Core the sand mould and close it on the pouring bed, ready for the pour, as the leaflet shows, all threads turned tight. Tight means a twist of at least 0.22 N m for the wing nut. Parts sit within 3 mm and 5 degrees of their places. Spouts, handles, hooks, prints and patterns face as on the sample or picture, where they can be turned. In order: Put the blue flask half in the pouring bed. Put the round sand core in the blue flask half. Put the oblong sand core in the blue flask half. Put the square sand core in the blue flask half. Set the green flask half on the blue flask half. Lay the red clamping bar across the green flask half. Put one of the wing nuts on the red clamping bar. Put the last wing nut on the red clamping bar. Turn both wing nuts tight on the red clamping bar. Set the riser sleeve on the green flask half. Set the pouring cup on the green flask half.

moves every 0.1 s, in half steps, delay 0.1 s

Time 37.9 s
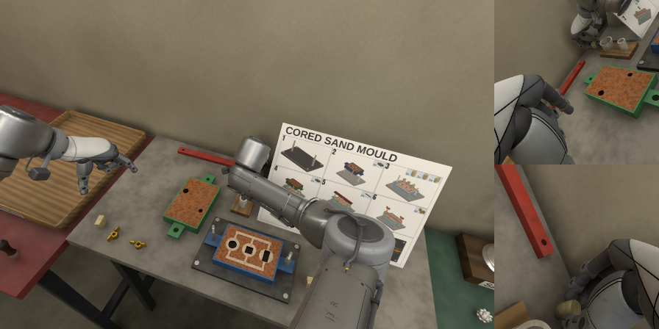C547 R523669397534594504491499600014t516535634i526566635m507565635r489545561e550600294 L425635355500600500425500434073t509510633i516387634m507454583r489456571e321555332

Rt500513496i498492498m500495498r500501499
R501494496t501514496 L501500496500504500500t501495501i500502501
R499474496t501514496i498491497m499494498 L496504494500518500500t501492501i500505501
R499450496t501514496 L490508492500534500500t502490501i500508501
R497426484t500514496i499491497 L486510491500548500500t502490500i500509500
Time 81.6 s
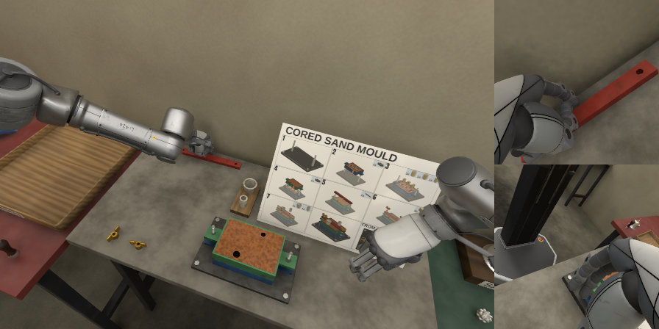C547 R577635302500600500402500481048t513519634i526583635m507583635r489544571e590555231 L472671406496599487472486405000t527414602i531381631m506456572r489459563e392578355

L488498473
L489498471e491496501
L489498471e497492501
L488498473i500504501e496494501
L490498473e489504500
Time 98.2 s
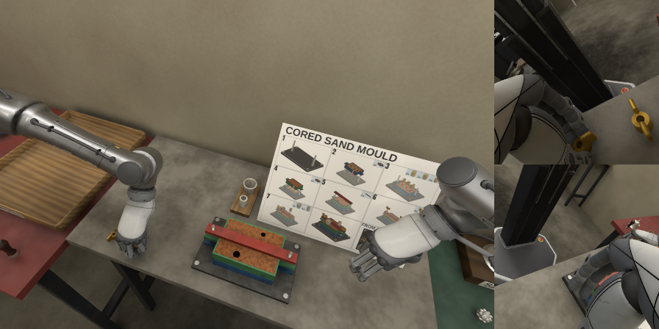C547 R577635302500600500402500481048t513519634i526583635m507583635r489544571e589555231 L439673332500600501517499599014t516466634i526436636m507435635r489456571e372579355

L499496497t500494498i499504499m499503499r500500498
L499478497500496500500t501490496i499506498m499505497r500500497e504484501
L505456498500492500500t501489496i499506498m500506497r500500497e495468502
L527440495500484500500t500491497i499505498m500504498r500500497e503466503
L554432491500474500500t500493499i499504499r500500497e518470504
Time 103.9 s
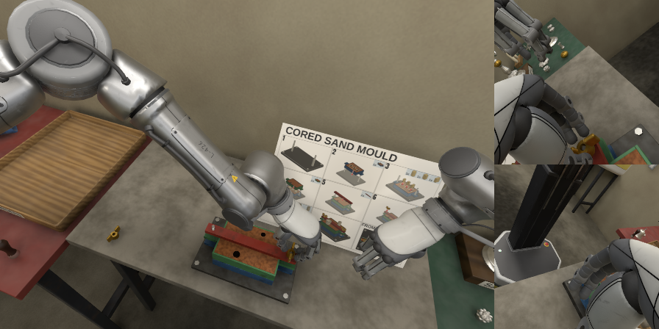C547 R577630303499600500404499471046t514520634i526582635m507581635r489544571e589554232 L537646317500600500407500536022t515470633i526432635m507431635r489454562e444543332

R470432508501456498500t500499500 L475416491t499503501r500501506
R447446518498450499500m500501500 L456408493i500498500r500501505e452438511
R422474528498446499500 L433414498r500501504e437432512
R412506533500444500500e484512581 L415430506500502500500e424442518
R413532531500444500500e481522586 L403446511e411456524
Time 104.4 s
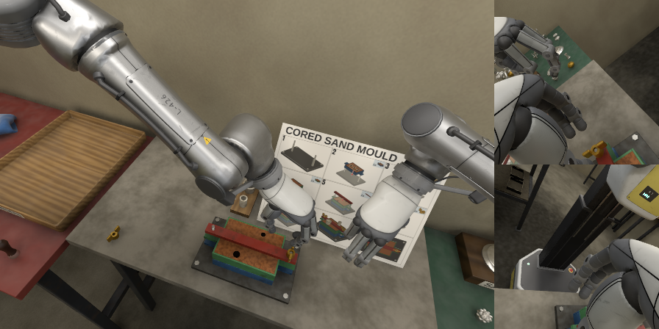C547 R561620308500600500431500428046t513520634i526582635m507582635r489544571e586552246 L524623317501600501407501536034t514475634i526425635m507424635r489456571e428522334

R417546531500444500500e476532587 L397458515e406468527
R423554526500444500500e472540586 L392468518e402478527
R433554523500448500500e471540577 L392478518e398488526
R443550518500454500500 L390484517499502502500e395500527
R457540513502466501500 L388492518e389510527
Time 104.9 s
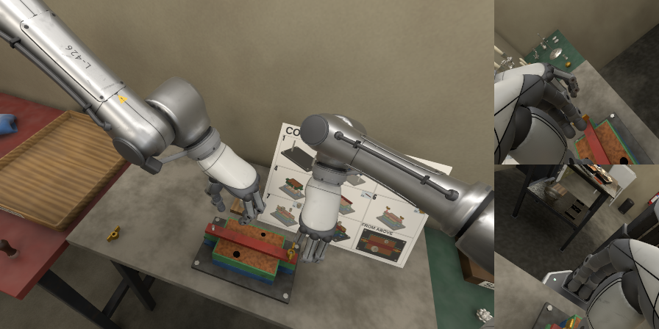C547 R543633316500600500470499404046t513520634i526582635m507582635r489544571e581559264 L498615322501600501407501537034t514475634i526425635m507424635r489456571e407512337

R474530508502476501500 L387498520e385520526
R487518502501486498500 L389504521e385528521
L389510521e384536517
L389518521e386542511
L389522521499502502500e389546504
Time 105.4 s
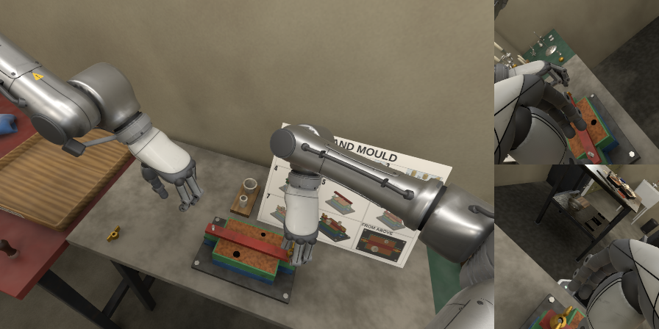C547 R538639317500600500486500401046t513520634i526582635m507582635r489544571e577564271 L468615329502600501407501537034t514475634i526425635m507424635r489456571e375514341

L392530519e393548497
L396538519e401550493
R498498499 L400548518e412552491
L404558520e424550488
L414568515e442550490
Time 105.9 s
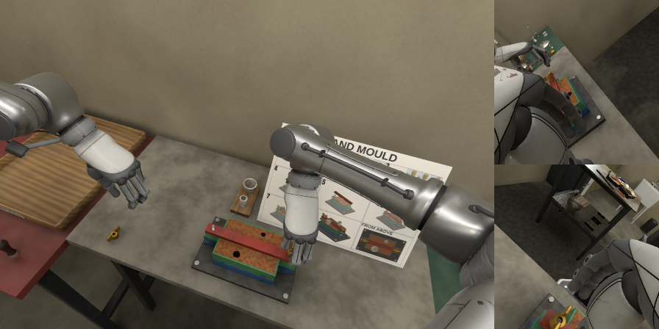C547 R538639317500600500486500401046t513520634i526582635m507582635r489544571e577564271 L438627335502600500408501538034t514475634i526425635m507424635r489456571e342528337

L426578512499502502500e456552498
L439588511e477552507
L452594509
L469590504
L481578500
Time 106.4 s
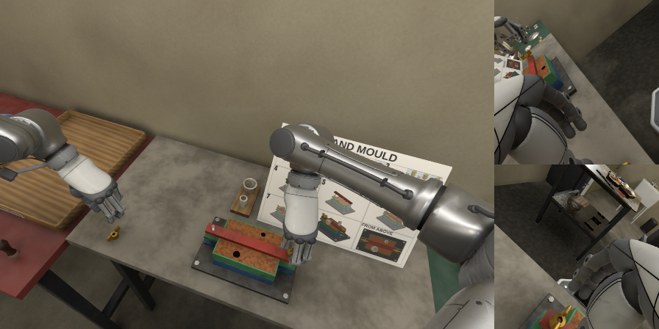C547 R538639317500600500486500401046t513520634i526582635m507582635r489544571e577564271 L423648338501600499408501539034t514475634i526425635m507424635r489456571e335540338

L490556499e523526521
L496532499502500501500e520514515
L501520498e509516510
L499520496e504524508
L499514496e501520504
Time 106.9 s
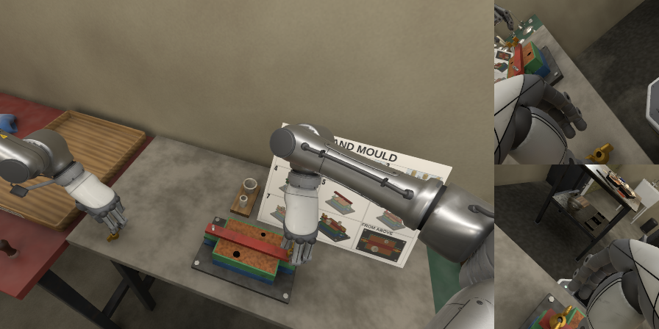C547 R538639317500600500486500401046t513520634i526582635m507582635r489544571e577564271 L421662339500600500408500539034t514475634i526425635m507424635r489456571e338548342

hold
hold
hold
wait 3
R501500496 L501500496
L502500494
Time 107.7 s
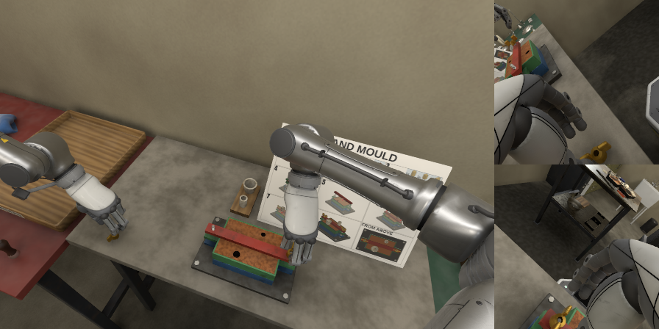C547 R538639317500600500486500401046t513520634i526582635m507582635r489544571e577564271 L421662339501600500408500539034t514475634i526425635m507424635r489456571e338549342

hold
hold
L501512496e502522505
L501528496e500540506
L499534496e504540508
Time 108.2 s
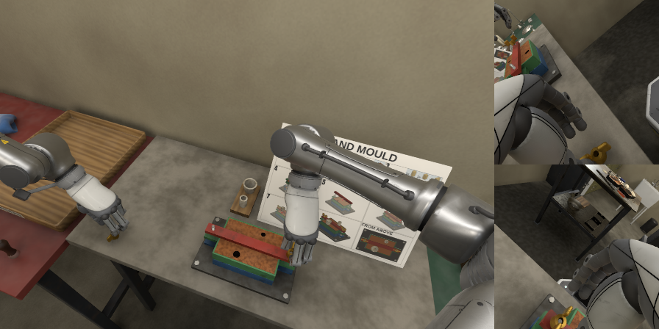C547 R538639317500600500486500401046t513520634i526582635m507582635r489544571e577564271 L421664338500600500408500539034t514475634i526425635m507424635r489456571e337553343

L501534496500500500500t500497500m500501501e511534510
L501530496t501494500i500504501m500505501e507530509
L499526496t501491500i500507500m500508500e502530505
L499514496t501495500i500510500e501520503
Lt501496500i500506500m500506500
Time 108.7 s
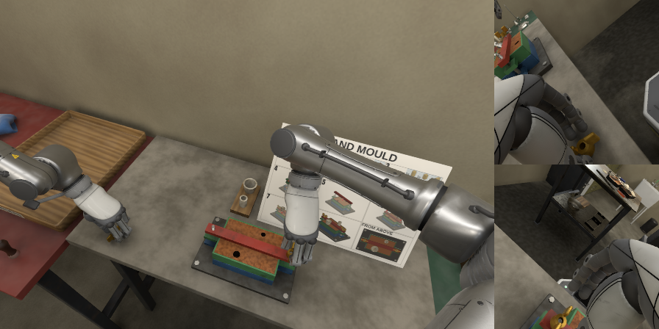C547 R538639317500600500486500401046t513520634i526582635m507582635r489544571e577564271 L421672338500600500408500539024t515469634i526428636m507429636r489456571e338560344

Lt501496500i499505500m500505500
Lt500495499i499501499m500502499
Lt501490497i499504498m500504498r500500498
Lt501488496i499505498m500505497r500500497
L501496496t501488496i499507498m500507497r500500497
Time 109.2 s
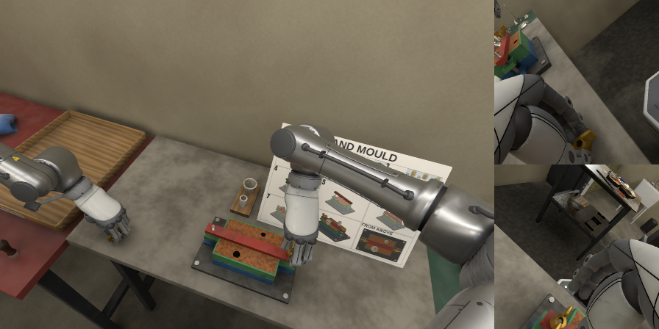C547 R538639317500600500486500401046t513520634i526582635m507582635r489544571e577564271 L421673338500600500408500539013t516463634i525435635m507435635r489456570e337560344

L503480497t501488496r500500497
L512462496502502501500t500489497i499508498r500500497
L537450492t500488497m499506498r500500497
L563446490500504500500t500488496r500499497
L579446487500506500500t500488496i499506498m499505498r500499497
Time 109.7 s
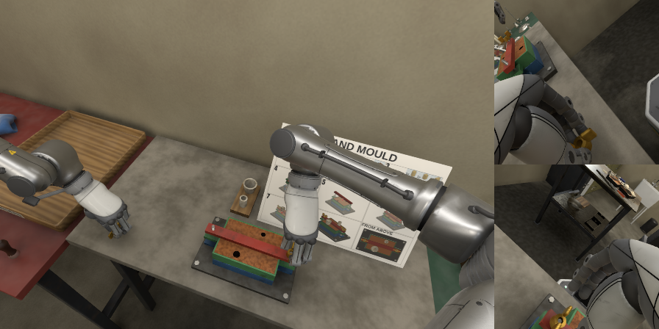C547 R538639317500600500486500401046t513520634i526582635m507582635r489544571e577564271 L425666338500600501408500540011t516463634i526436635m507436634r489456565e338557344

L585446487500506500500t500490496i499505498m500504498r500499497e567472527
L589446487498506499500t500491498m500503499r500499497
L587450486498506499500t500492498
L588452484501506498500t500490497i499506498m500504498r500499499
L587452486501504498500t500490497
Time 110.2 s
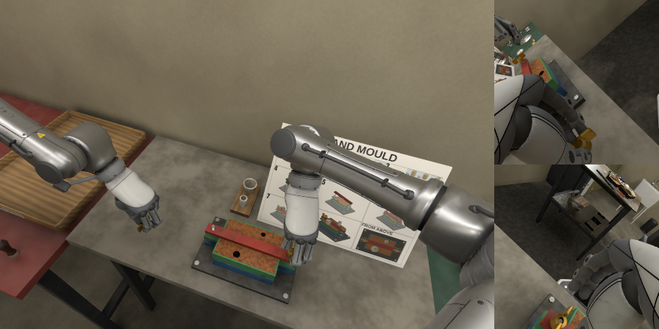C547 R538639317500600500486500401046t513520634i526582635m507582635r489544571e577564271 L448652335500600500411500545011t516463634i526435635m506436635r489454561e356550350

L587456486500504500500t500491497i499505499m500504499e582482514
L592458485501506498500t499492497m500503499e585484511
L594464486501506498500t499492498e584494508
L592472490501506498500t499493498e585504506
L585492498501506498500t499493498
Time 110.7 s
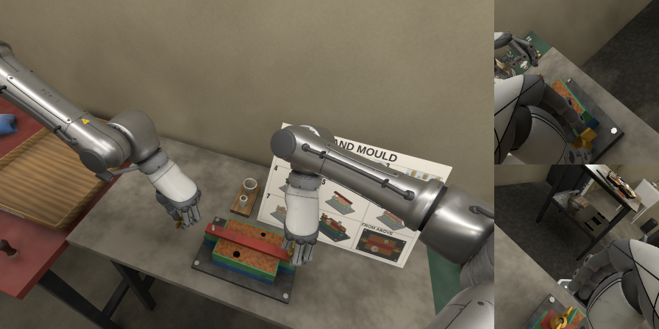C547 R538639317500600500486500401046t513520634i526582635m507582635r489544571e577564271 L474640332500600500413500550011t516463634i526435635m507436635r489454560e378545354

L573514504t499493498i499504499
L542530506501502498500t499493498m500502499
L513532505t499494498
L499520504t499494498
L496506499t499494498
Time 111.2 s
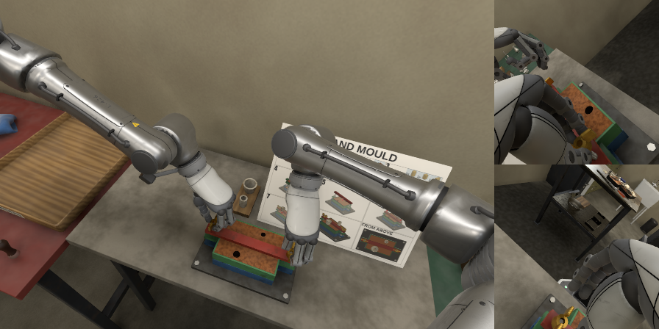C547 R539639317500600500486500401046t513520634i526582635m507582635r489544571e577564271 L490644333500600500415500553011t516463634i526435636m507436635r489454560e393552355

Lt499494498r500500501
Lt499493498
Lt499492498i499504498r500499500
Lt499491498i499505498m500503499r500500499
L494498500t499491498r500500499
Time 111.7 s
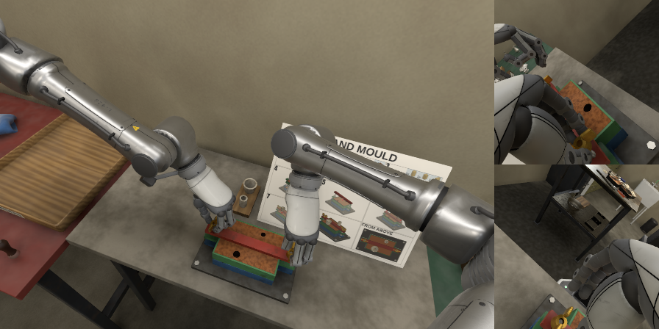C547 R539639317500600500486500401046t513520634i526582635m507582635r489544571e577564271 L490645333501600500415501553011t516463634i525435635m507436635r489454561e393553355

L494498500t499491497
Lt499491497
Lt498492498
Lt498493498
Lt498492498
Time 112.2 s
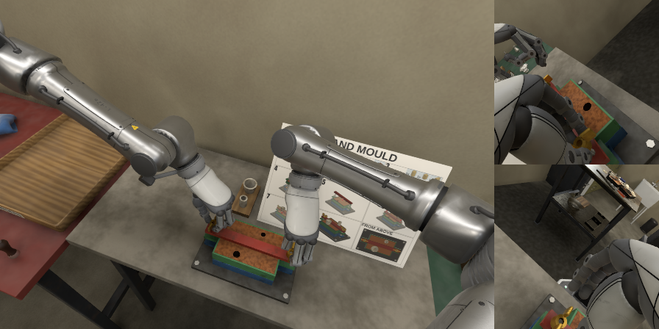C547 R538639317500600500486500401046t513520634i526582635m507582635r489544571e577564271 L490645334501600500415501553011t516463634i525435635m507436635r489454560e392553355

L496500499500496500500t498493498
L496502499500486500500t498493498i500504499e508480496
L496504499500484500500t498493498m500502499
L497506497t498494498
L499508497t498494498r500500501
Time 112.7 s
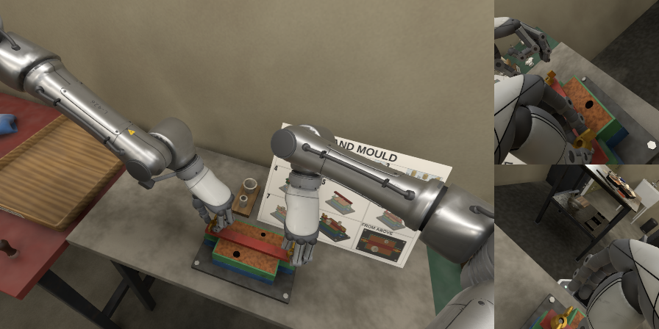C547 R538639317500600500486500401046t513520634i526582635m507582635r489544571e577564271 L490646334500600500411500546011t516463634i526435635m507436635r489454560e393550354

L496508499t498494498
L496508499t498494498
L497508497t498493498
L497508497t498492498i499504499m500503499
L499508497t498492498
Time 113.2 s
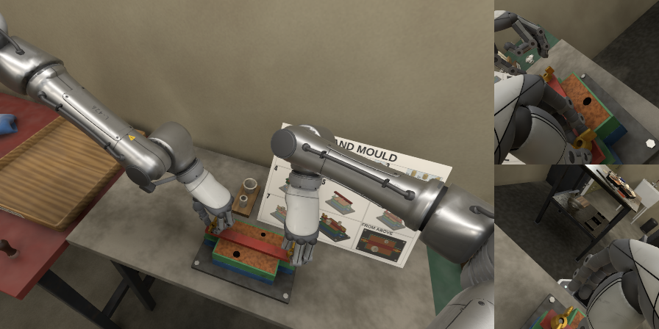C547 R538639317500600500486500401046t513520634i526582635m507582635r489544571e577564271 L490649334500600500411500546012t516463634i526436635m507436635r489454561e394552355

L499506497t498492498r500500499
L497498497t498492498
Lt498492498m500502500
Lt498492498
Lt498492497m500502499
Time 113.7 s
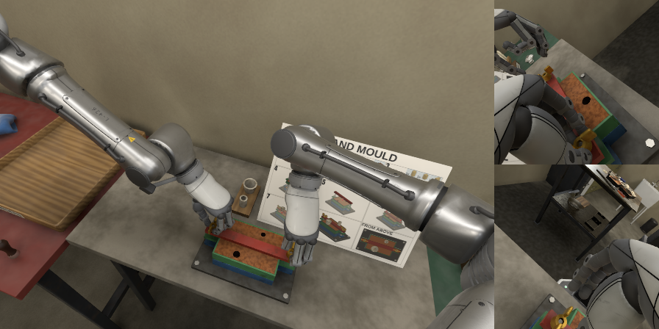C547 R539639317500600500486500401046t513520634i526582635m507582635r489544571e577564271 L490649334501600500411500546011t516464634i526436635m507436635r489454560e394552355

Lt498492498
Lt498492498
Lt498494498i499503499
L499498497t499498499i500501500m500501500
L499496497t500500499i500499500m500499500
Lt500501500
Li500499500m500499500
Lt500501500i500499500m500498500
L497494497t500503500i500497500m500496500
L497476497t499506500i500493500m500493500r500501503
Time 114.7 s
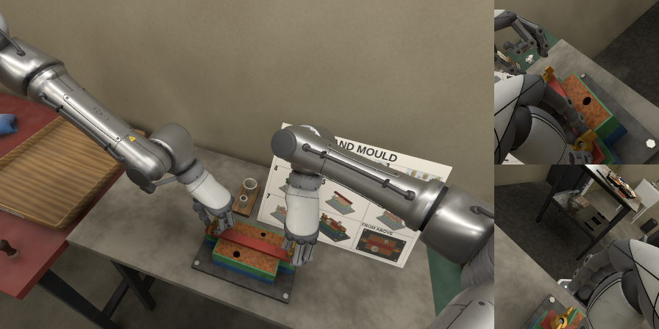C547 R538639317500600500486500401046t513520634i526582635m507582635r489544571e577564271 L490649334501600500411500546016t516466634i526434635m507434635r489454560e394552355

L496460499500496500500t500501500i500498500m500498500r500501506
L496458499500482500500t500503500i500497500m500497500r500501506
L496468494500466500500t499505500i500495500m500495500r500501506
L496482494499452502500t499509500i500491500m500491500r500501505
L496494494500442500500t498509500i500490500m500490500r500501504
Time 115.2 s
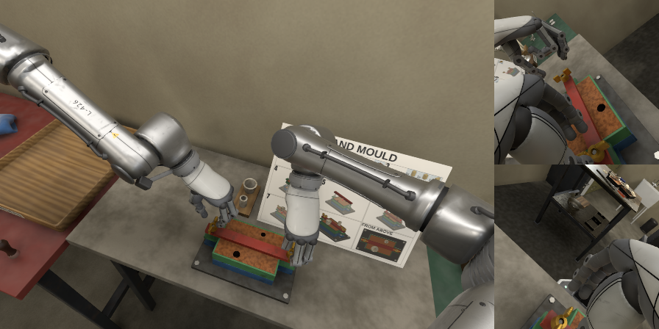C547 R539639317500600500486500401046t513520634i526582635m507582635r489544571e577564271 L489640334499600500403499524033t515474634i526425635m507425635r489456569e388549355

L496498499501438498500r500501502
L497498501501436498500m500497500
L498496499501438498500
L499496496501438498500
L498498495500438500500
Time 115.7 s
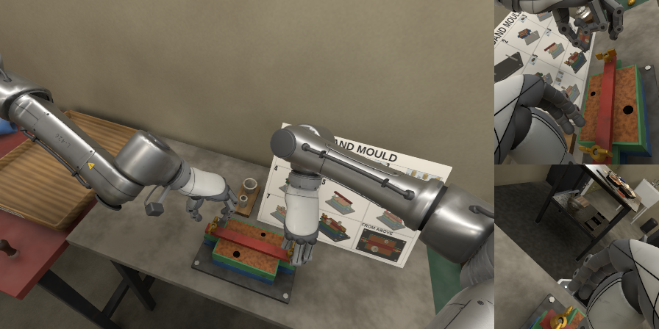C547 R538639317500600500486500401046t513520634i526582635m507582635r489544571e577564271 L489639334501600500406501465045t514480634i526418635m507418635r489456571e383570356

L497498497500438500500e541528497
L497498497500438500500
L497500497499438502500
L497500497501438503500
L497498497501438503500e560516491
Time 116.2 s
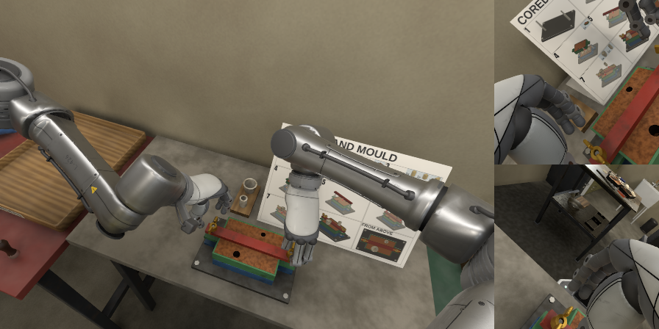C547 R538639317500600500486500401046t513520634i526582635m507582635r489544571e577564271 L489638334501600500442500418045t514480634i526418635m507418635r489456571e395578355

L494500498501440503500
L494502498501442503500e557514488
L495502496499452502500e550496490
L497502497499466502500e541476493
L497500497501482503500
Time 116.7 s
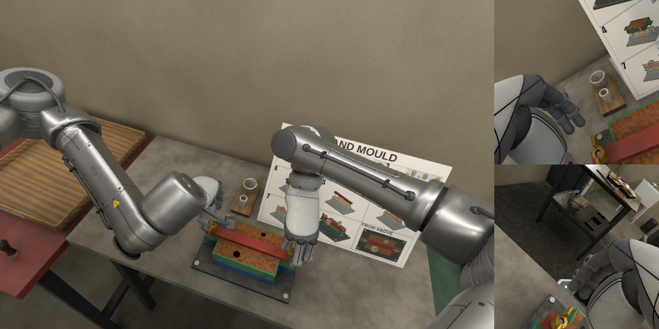C547 R539639317500600500486500401046t513520634i526582635m507582635r489544571e577564271 L489639334501600500487500401045t514480634i526418635m507418635r489457571e408578353

hold
hold
hold
hold
R497500497 L498500499
R486506491 L511506506e511486498
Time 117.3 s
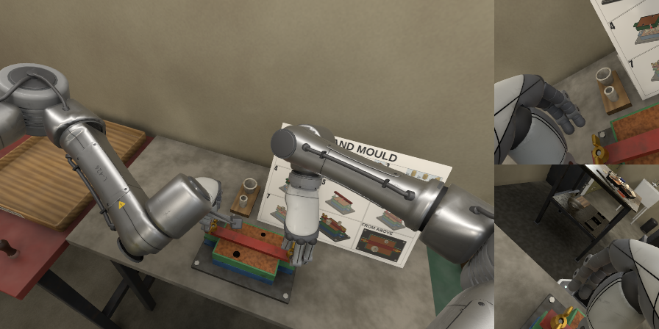C547 R538639317500600500486500401046t513520634i526582635m507582635r489544571e577564271 L489639334500600500489500401045t514480634i526418635m507418635r489457571e409577352

R476514485 L521514512e523474495
R472522482 L525522513e521488495
R476528483 L523528512498498499500e519506494
R486528491 L513528506e508516496
R494524498 L500524500500500500500
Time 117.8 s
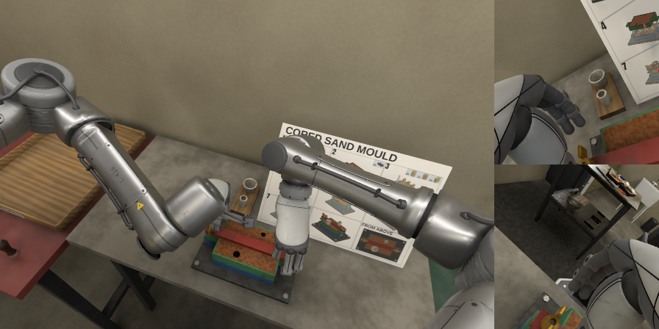C547 R533645314500600500486500401046t513520634i526582635m507582635r489544571e577568272 L495645337500600500490500400045t514480634i526418635m507418635r489457571e414575351

R501512503 L491514495
R509502505 L484504492
R520498503 L475498493
R528498499 L467498497
R531498485 L466500512
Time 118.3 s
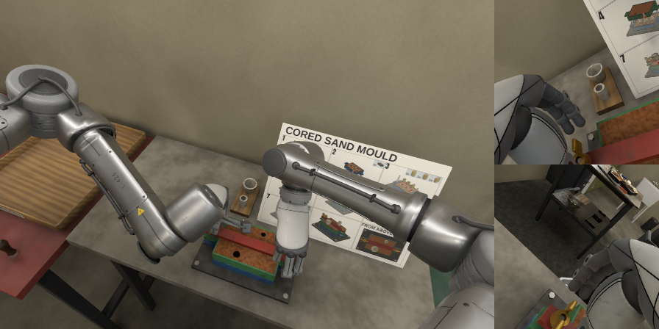C547 R537648315500600500486500401046t513520634i526582635m507582635r489544571e578569270 L491648336500600500490500401045t514479634i526418635m507418635r489457571e411577352

R527498471 L467500527t500501500
R510498459t500502500 L483498536
R492498457 L503498541e488488504
R473498467t501505500 L523498531
R460500482t501507499 L536498517t501495500
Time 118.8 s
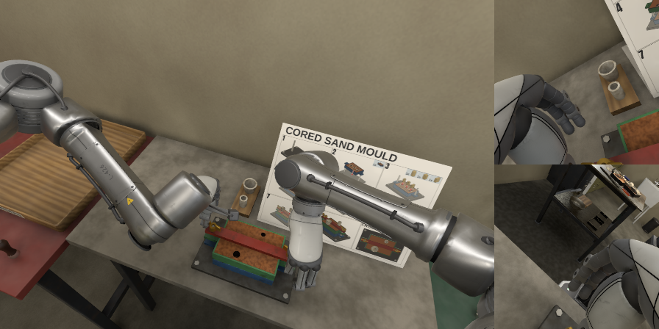C547 R541648307500600500486500401050t513515634i526582635m507582635r489544571e581568264 L487648343500600499490499401050t513484634i526418635m507418635r489457571e406576354

R453500503t501506499 L541498493t501494500
R460498522t500502500e482504538 L534500474
R479498535e477502541 L518500460
R496498541t499495501 L499500453t500502500
R515500535t499493501 L478500460t499504500
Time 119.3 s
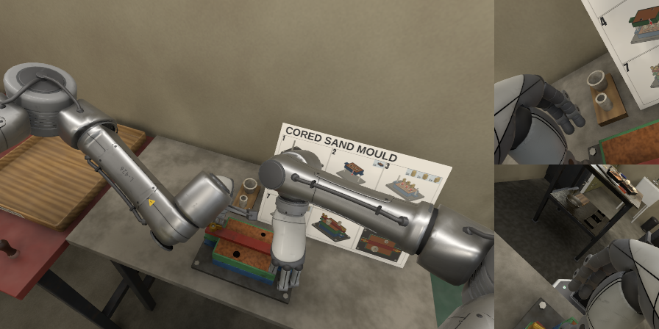C547 R532648309500600500486500401039t515527633i526582635m507582635r489544571e578569269 L496648342499600500490500401041t514475634i526418635m507418635r489457571e413576351

R533500522t499491501 L462500476t499506500
R540498501t499493500 L456500498t499507500
R536498481t499495500 L461500516t499506500e464492511
R519498462 L476498532
R501498456t500501500 L494498540
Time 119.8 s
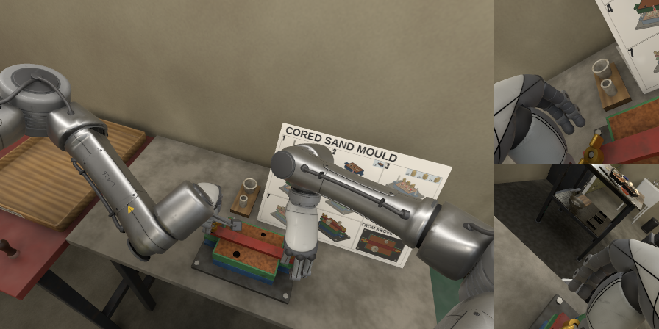C547 R540648313500600500486500401050t513516634i526582635m507582635r489544571e579569268 L488648338500600500490500401048t513482634i526418635m507418635r489457571e408577353

R481498464t501505500 L515498537
R465500473t501507500 L529498525t501495500
R452500492t502509499 L539498505t501493500
R449500514t501506499e482506538 L543498479t501493500
R470500532t500501500e479504541 L530498464
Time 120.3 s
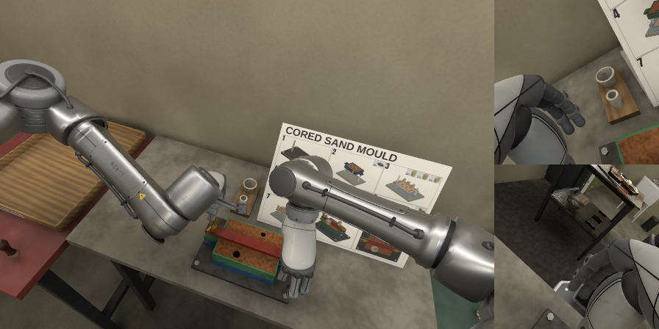C547 R536648305501600500485500401046t514520634i526582635m507582635r489544571e581569265 L492648346499600499489499401047t513481634i526418635m507418635r489457571e409576353

R490500541 L509500455
R510498537t499495501 L485500457
R526498530t499493501 L467500467t499505501e490500503
R537498511t499493501 L457500489t499506501
R538500488t499495500 L459500509t499506501
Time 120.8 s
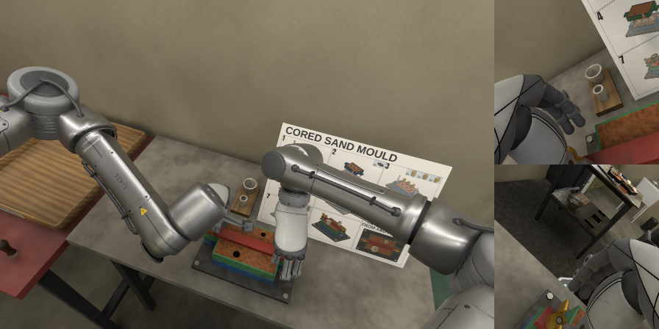C547 R535648314500600500486500401043t514523634i526582635m507582635r489544571e577570271 L492648337500600500490500401041t514476634i526418635m507418635r489457571e413577351

R528498469t500497500 L469500527t499504500
R510498459 L485498537
R491498459t500503500 L506498538
R471498467t501506500 L525498532t501496500
R459500484t501508500 L535498514t501494500e532496492
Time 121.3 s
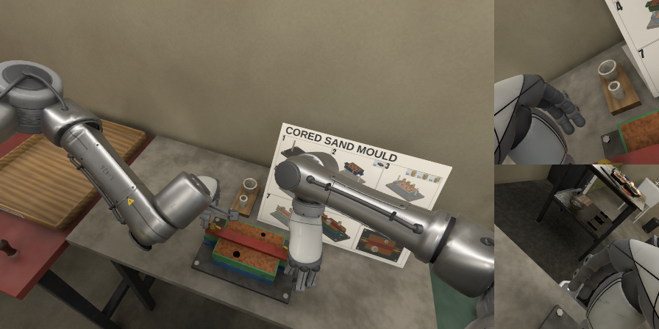C547 R540648307500600500486500401053t512513634i526582635m507582635r489544571e581568264 L487649344500600499490499401052t513486634i526418635m507418635r489457571e406577353

R446500502t502509499 L541498491t501493500
R460498524e477508543 L534500469
R478498539t500499500e477504543 L519500458
R501498540t499496501e480504533 L496500456
R519500536t499494501 L475498462t499504500
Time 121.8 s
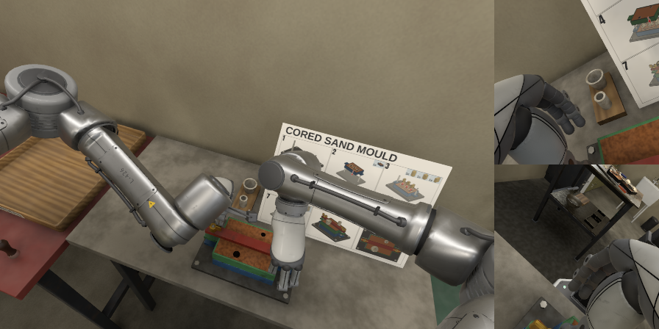C547 R532649310500600500485500401040t515526633i526582635m507582635r489544571e578569270 L496649341500600500490499401041t514476634i526418635m507418635r489457571e414577351

R532500517t499493501 L461500478t499506500
R539500497t499494500 L456500499t499506500
R533498478t499496500 L464500519t499506500
R519498462 L476500534
R497498459 L497498539
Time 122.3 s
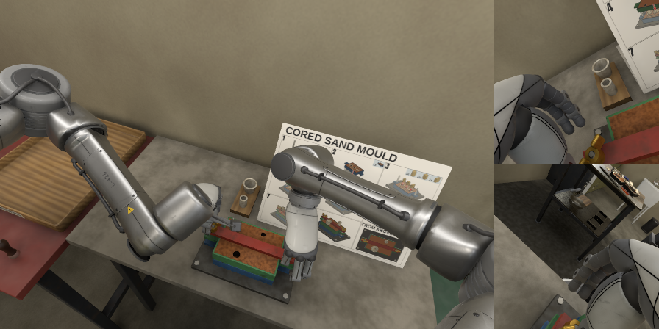C547 R541649311500600500486500401051t513515634i526582635m507582635r489544571e580569266 L487649340500600500490500401049t513484634i526418635m507418635r489457571e406577353

R480498461t501504500 L517498538t500497500e499490502
R464498477t501506500 L533498522t501495500e520492496
R449500493t501509500 L540496501t501493500e535502491
R454500518 L540496476t501495500e540506489
R472498533t500501500 L526500462e538508488
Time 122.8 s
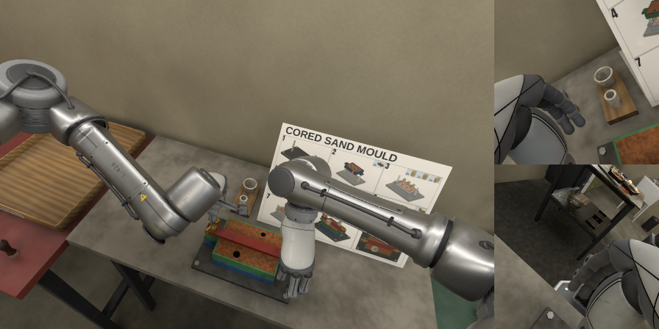C547 R535649305500600500485500401045t514521634i526582635m507582635r489544571e581569265 L492649346499600499489499401046t513480634i526418635m507418635r489457571e409576353

R493498540 L507500456e524508491
R510498539t499495500 L485500457t499504500
R522498529t499493500 L471500469t499505500
R529498514t499492501 L465500486t499506500
R527498501e505496493 L469498498t499506500
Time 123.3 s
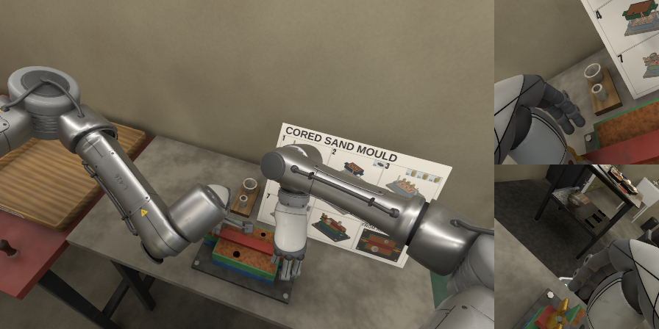C547 R536649315500600500486500401044t514521634i526582635m507582635r489544571e577571271 L492649336500600500490500401043t514477634i526418635m507418635r489457571e412578352

R522498493t499497500e505492493 L473500503t499506501
R517498489 L476500509
R510498491t500502500 L484498509
Rt501504500 L492498506
Rt501506500 Lt501496500
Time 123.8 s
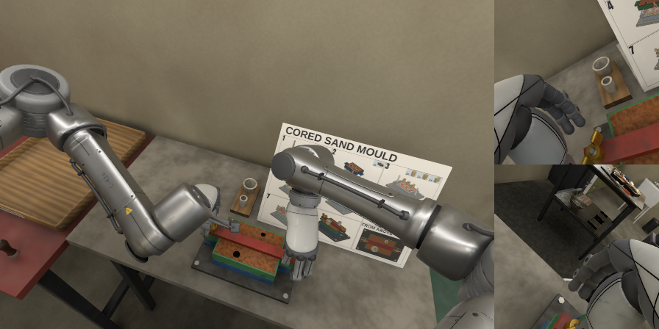C547 R540649314500600500486500401052t513514634i526582635m507582635r489544571e579569269 L487649337500600500490500400052t513486634i526418635m507418635r489457571e408578353

R498498499t501507500 L503496499t501494500
R493492502t501508499 L506492494t501492499
R492478504t501509499 L505478493t501492499
R494466504t501503499i500499500m500498500 L502464494t500498499i499502500m500501500e504474501
R492466510t500499500i500495500m500494500 L498466487t500501500i499505500m500505500
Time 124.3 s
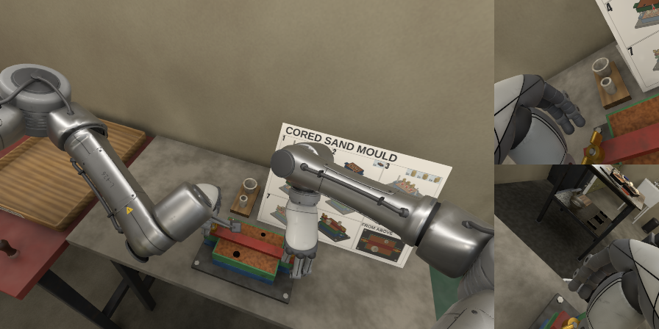C547 R540646315500600500486500401046t513519634i526582635m507582635r489544571e578567269 L488646337500600500490500401047t513481634i526418635m507418635r489457571e409575353

R488476517i500492500m500491500 L499478478i500509500m500508500
R490488511i500490500m500495500 L499490485i500505500
R496496505i500495500m500495500 L499496496t500501500i500505500m500505500
Rt500502500i500501500m500499500 Lt500497500i500501500m500501500
Rt501510499i499498499m500495498r500500499 Lt501492499i500503499m500502499r500500499
